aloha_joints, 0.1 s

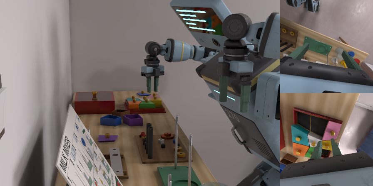R joints 109 117 -66 112 -80 96 69, 272 -605 88, 0 0 -100, -95 -31 0, 30. L joints 38 118 31 118 -49 102 -140, 345 365 258, 0 0 -100, 0 100 0, 110. Torso joints 275. Base. Camera 902 1390 537, -27 -94 -22, -96 27 1
[0.655, 2.059, 0.544, 2.059, -0.850, 1.787, -2.442, 1.00, 1.909, 2.035, -1.149, 1.951, -1.389, 1.684, 1.210, 0.27, 0.275, 0.000, 0.000, 0.000]

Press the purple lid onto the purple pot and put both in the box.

[0.654, 2.058, 0.543, 2.060, -0.852, 1.785, -2.442, 1.00, 1.903, 1.921, -1.097, 2.045, -1.387, 1.710, 1.295, 0.27, 0.276, 0.000, 0.000, 0.000]
